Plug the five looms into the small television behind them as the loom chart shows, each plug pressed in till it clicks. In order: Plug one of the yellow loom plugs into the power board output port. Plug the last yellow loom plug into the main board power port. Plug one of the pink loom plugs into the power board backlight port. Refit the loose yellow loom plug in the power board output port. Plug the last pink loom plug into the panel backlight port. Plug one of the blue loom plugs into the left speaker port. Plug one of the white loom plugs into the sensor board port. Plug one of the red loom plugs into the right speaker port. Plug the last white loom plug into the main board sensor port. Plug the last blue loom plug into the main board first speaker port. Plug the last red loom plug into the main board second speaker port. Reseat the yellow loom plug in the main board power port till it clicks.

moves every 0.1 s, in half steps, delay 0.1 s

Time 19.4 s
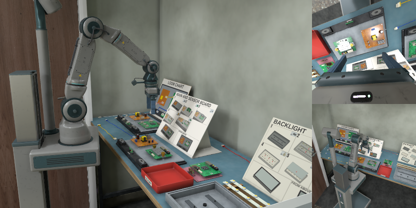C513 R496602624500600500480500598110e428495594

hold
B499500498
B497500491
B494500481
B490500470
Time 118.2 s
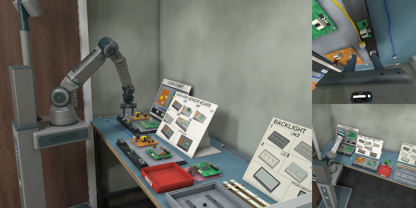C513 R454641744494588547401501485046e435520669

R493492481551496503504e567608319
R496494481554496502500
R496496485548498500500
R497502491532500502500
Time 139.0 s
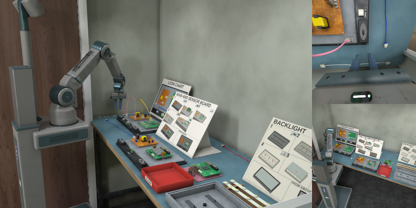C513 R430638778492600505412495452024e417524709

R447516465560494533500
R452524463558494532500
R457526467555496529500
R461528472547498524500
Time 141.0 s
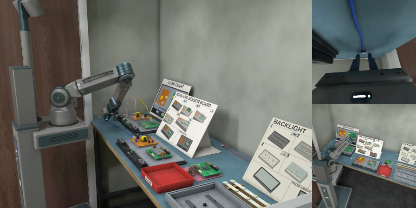C513 R411653766460567563415499447024e458556667

R500508500
hold
hold
hold
R500500500500500500476
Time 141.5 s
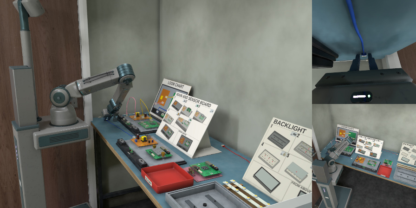C513 R411655766461567563415499448024e458557668

hold
R500500500
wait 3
R498492499500502500500
R497480498496504502500
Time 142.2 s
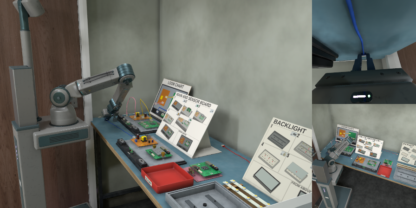C513 R411655766461567563415499448014e458557668

R491462492489510505500
R483446486480518508500
R474426478469530511500
R467414471460540514500
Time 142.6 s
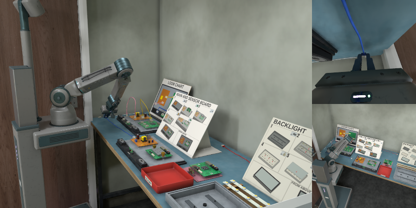C513 R410648764463570561411493455014e453546669

R463410466457546515500
R463412466458550513500
R464412464460554514500
R463410461461560515500
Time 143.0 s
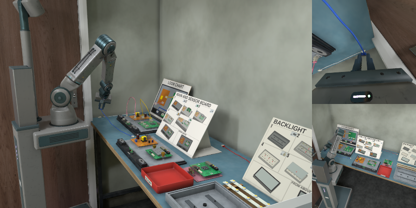C513 R403630758474583549403476489014e426513673

R468408457466564516500
R473408453467566517500
R479410452471568519500
R482410452475568519500
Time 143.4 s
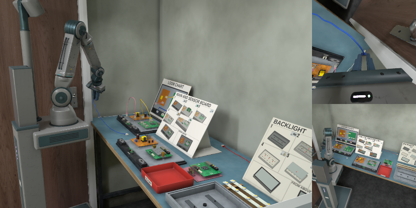C513 R396608748485592535416469545014e376493667

R485414454478570519500
R488422456478572519500
R500448467482572519500
R519476479488570521500
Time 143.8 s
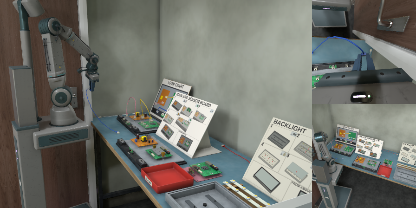C513 R393593739488595528448470580014e355493662

R538512497495570526500
R555540510500570529500
R566562520502570530500
R570570525503568531500
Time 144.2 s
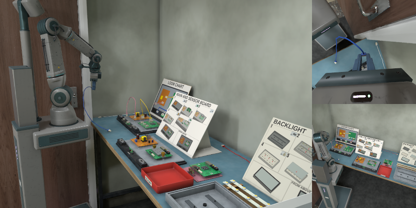C513 R399594738486594530498470595014e358493664

R572572526505566532500
R572574526505564532500
R574574525505558532500
R577576525506552530500
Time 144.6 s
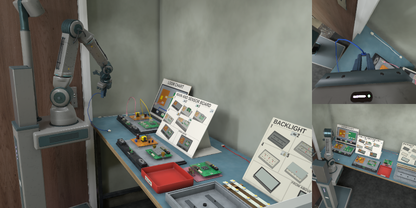C513 R413609743480590540549474583014e391495666

R583576524508546532500
R585576520508542532500
R585574520509536530500e631588486
R578572520508532527500
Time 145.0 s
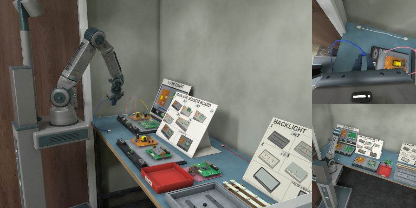C513 R430624748475582551579486560014e420508668

R564566516506526523500
R549556513505520518500
R531538508503512509500
R515522503
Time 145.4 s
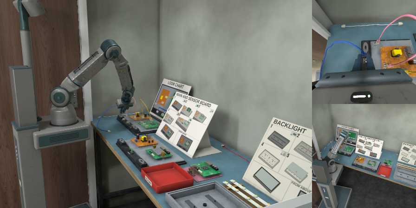C513 R443638752472575560590499544014e440525666

R504510501
R500504500500500500500
hold
hold
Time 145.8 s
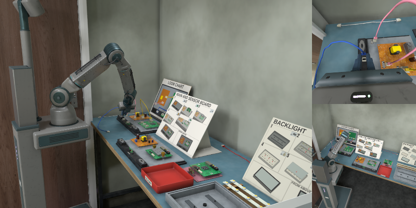C513 R445641752472574561591500542014e443528666

hold
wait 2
R502504494
R504508491
R504512491
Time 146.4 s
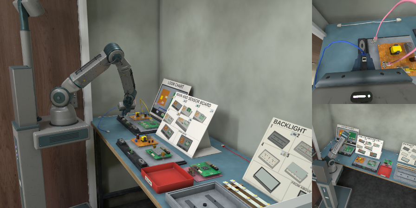C513 R445642752472574561591500542014e443529666

R502512494
R501512496
R501510498
R500510500
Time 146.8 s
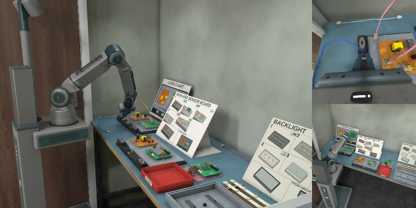C513 R446644750472574561591500542014e444530665

R500512500
R500514500
R500518500
R500522500
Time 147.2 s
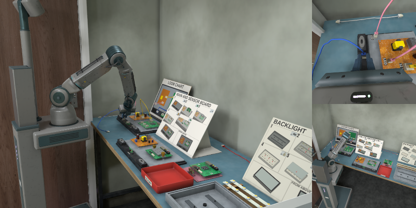C513 R446646750472574561591500542014e446532664

R500526500
R500520500
hold
hold
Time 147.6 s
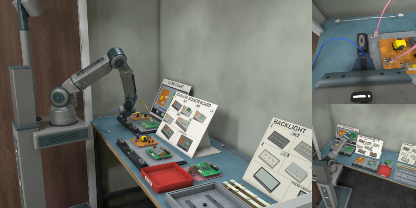C513 R446647750472573562591499542014e448535663

hold
R500508500
R500500500
hold
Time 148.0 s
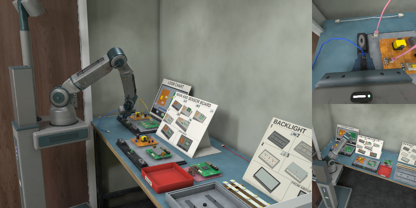C513 R446647750472573562591500542014e447535663

R500500500498500499513
hold
hold
hold
hold
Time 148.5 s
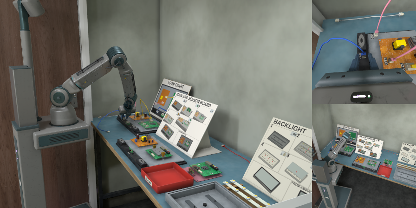C513 R446647750472574561591500542027e446533665

hold
R501490496
R502480489498500499500
R498460484497496498500
R489442483495488497503
R468424491493478493500
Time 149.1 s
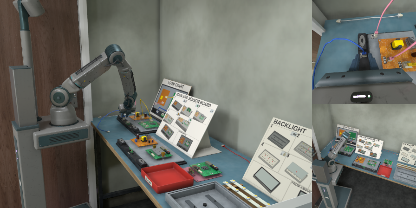C513 R446643748472575560590500543027e443529664

R447416501489466491500
R426426521489454491500
R415444542490444493500
R405470560494434498500
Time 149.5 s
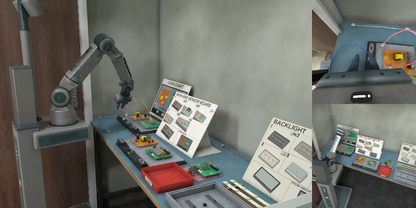C513 R436627749465580548579497562030e427514671

R403490567498430503500e508526575
R406508572499430509500e528552584
R413522574501430513500
R419540576501432517500
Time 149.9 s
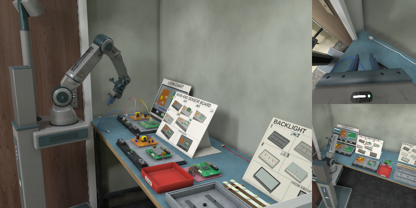C513 R416624762446581524541500591030e426517687

R427554574501436520500
R440566568503444521500
R451570559503454521500
R466566544502468516500
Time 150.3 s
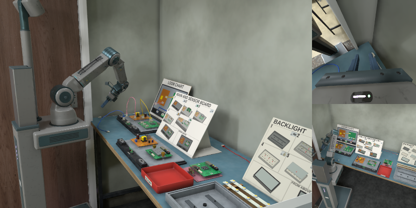C513 R400636778430571493491502600030e432545715

R476556532501480510500
R488538518
R494524508502498501500
R498510503
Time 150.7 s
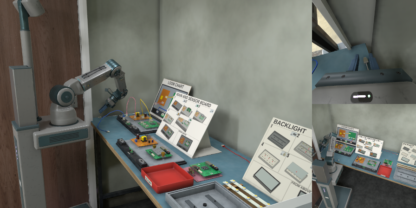C513 R396646784427567483478501598030e431556722

hold
hold
hold
hold
hold
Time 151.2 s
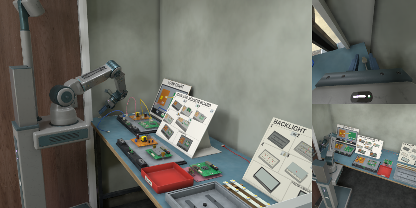C513 R396647784427567484479500598030e431557723

hold
R501510498
R501520498
R501530498
R501532498
R501526498
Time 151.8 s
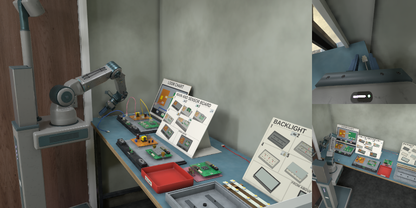C513 R396651784427567484479500598030e431559723

R500516500
R500508500
R500502500
hold
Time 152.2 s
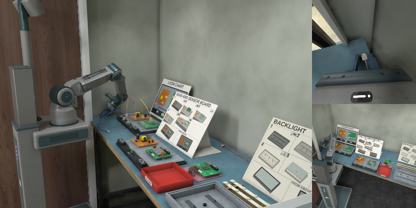C513 R396655784427567484479500598030e432562724

hold
R500500500500500500470
hold
hold
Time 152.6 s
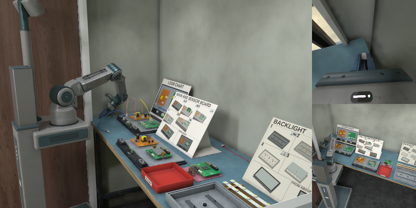C513 R396655784427567484479500598016e432562724

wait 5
R499490497
R499478497501500498500
R501450491506500494500e504452476
R503426485511498491500
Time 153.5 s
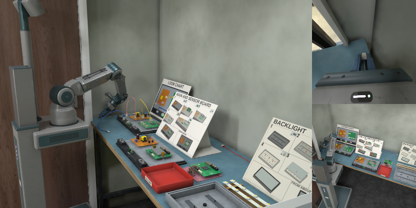C513 R396653784428567484479500598016e432560724

R506396473517496485500
R506376466523494484500
R506366458527490482500
R507364454531486482500
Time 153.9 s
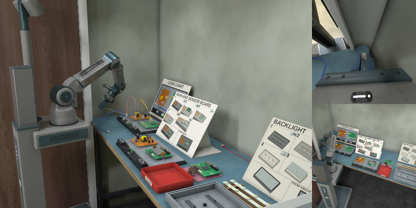C513 R397630778436576493475488596016e428532708

R504366450534480482500e454388395
R504370447535474483500
R505388441538468482500
R505410434541464482500
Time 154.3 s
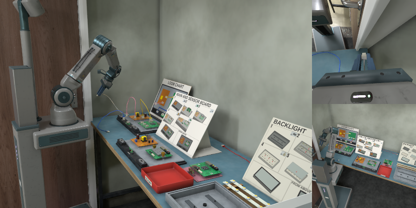C513 R398606769446584503461472588016e420515691

R506444422544460481500
R507474413544456481500
R521504413545454479500
R539524420546452478500e467480420
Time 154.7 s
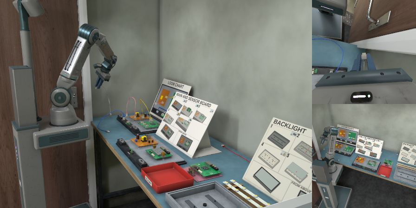C513 R399593754455588516435455562016e406500669

R561542433545454475500e514504425
R581552446544456474500e556526427
R598560457541456474500e586546428
R604566463540458472500e598562428
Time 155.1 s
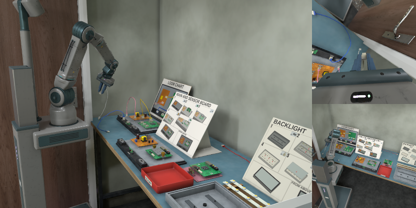C513 R411600739462587531413455521016e407500653

R605570469540462472500e597572430
R601572471538464472500e591582431
R596576478536468471500
R592578484533472472500
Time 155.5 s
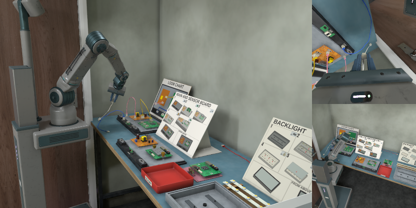C513 R432614733467583545406471484016e428515638

R583578488531478475500
R573578491527480477500
R558568493519486482500
R542556494513492487500
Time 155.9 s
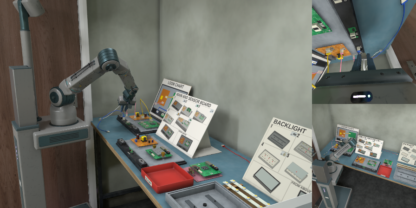C513 R449631730471576558408494462016e443537627

R524538497507496493500
R509524497
R503510499
hold
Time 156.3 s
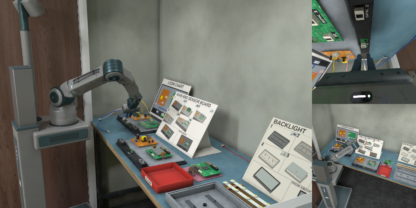C513 R455640729473574562409502458016e448547624

hold
hold
hold
hold
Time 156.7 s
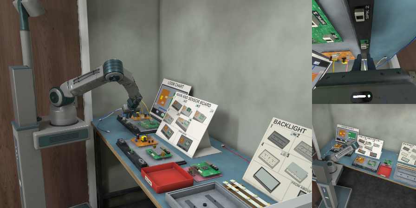C513 R455640729473574562409502458016e448547624

hold
hold
hold
hold
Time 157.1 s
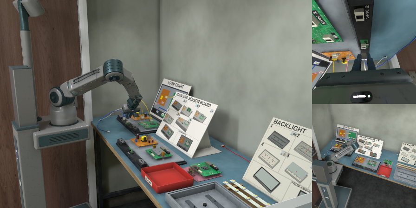C513 R455640729473574561409502458016e448547624

hold
hold
hold
hold
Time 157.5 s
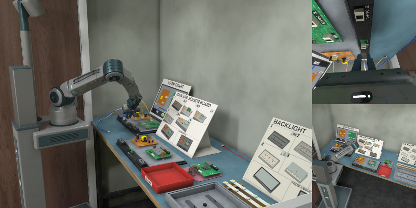C513 R455640729473574561409502458016e448547624

hold
hold
hold
hold
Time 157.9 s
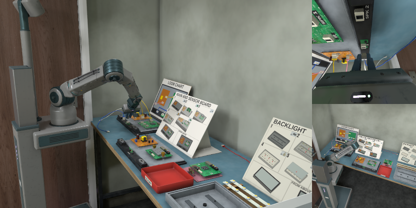C513 R455640729473574561409502458016e448547624

hold
hold
hold
R501506498
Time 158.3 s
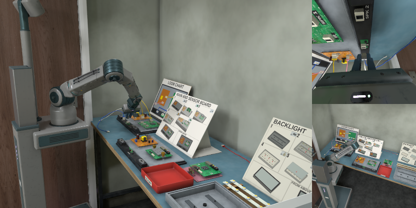C513 R455640729473574561409502458016e448547624

R501512498
R503516499
R502514501
R500512500
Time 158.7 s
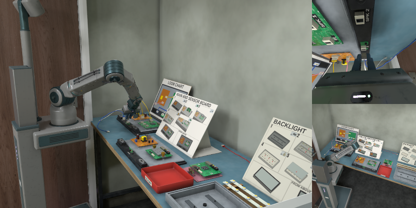C513 R455642729473574562409502458016e449549624

R500512500
R500512500
R500512500
R500514500
